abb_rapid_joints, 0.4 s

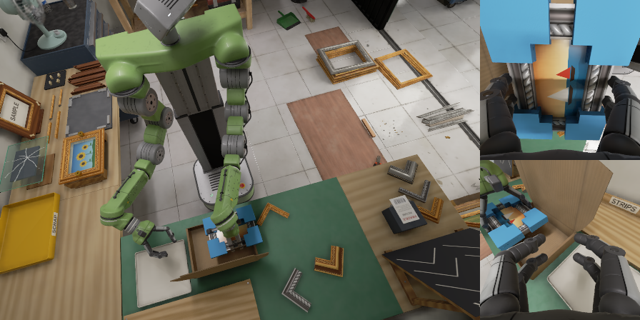R joints 31 -15 71 53 89 -106 57, 593 -264 179, 60 60 -53, 70 -71 0, 44, tips 18 -30 147, 18 30 147, -18 30 146, -18 -30 147. L joints -21 25 49 30 47 -131 69, 594 -2 103, 0 1 -100, -100 0 0, 126, tips 18 79 143, 18 -80 143, -18 -80 142, -18 80 143. Torso joints 745. Base. Camera 804 58 1162, -45 6 -89, 28 96 -8
T_ROB_R: MoveAbsJ [30.7,-15.3,71.0,52.6,88.9,-106.3,56.6], vmax, fine, tool0;
T_ROB_R: g_MoveTo 43.6;
T_ROB_R: Set_thumb [18.4,-29.5,146.5];
T_ROB_R: Set_index [18.4,30.0,146.5];
T_ROB_R: Set_middle [-18.4,29.9,146.4];
T_ROB_R: Set_ring [-18.4,-29.7,146.8];
T_ROB_L: MoveAbsJ [-21.1,24.8,49.3,29.9,47.5,-131.0,68.6], vmax, fine, tool0;
T_ROB_L: g_MoveTo 126.1;
T_ROB_L: Set_thumb [18.4,79.5,142.7];
T_ROB_L: Set_index [18.4,-80.1,142.6];
T_ROB_L: Set_middle [-18.4,-79.9,142.4];
T_ROB_L: Set_ring [-18.4,79.6,142.7];
Set_torso [744.6];
Set_base [0.0,0.0,0.0];

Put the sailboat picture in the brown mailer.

T_ROB_R: MoveAbsJ [30.3,-15.6,71.2,53.0,88.5,-106.1,56.8], vmax, fine, tool0;
T_ROB_R: g_MoveTo 43.7;
T_ROB_R: Set_index [18.4,29.8,146.7];
T_ROB_R: Set_middle [-18.4,29.7,146.5];
T_ROB_R: Set_ring [-18.4,-30.1,147.1];
T_ROB_L: MoveAbsJ [-20.9,24.4,49.7,30.1,47.8,-131.2,68.5], vmax, fine, tool0;
T_ROB_L: Set_thumb [18.4,49.6,149.7];
T_ROB_L: Set_index [18.4,-38.0,150.7];
T_ROB_L: Set_middle [-18.4,-37.2,150.2];
T_ROB_L: Set_ring [-18.4,35.2,150.3];
Set_base [-3.4,-40.0,-1.2];
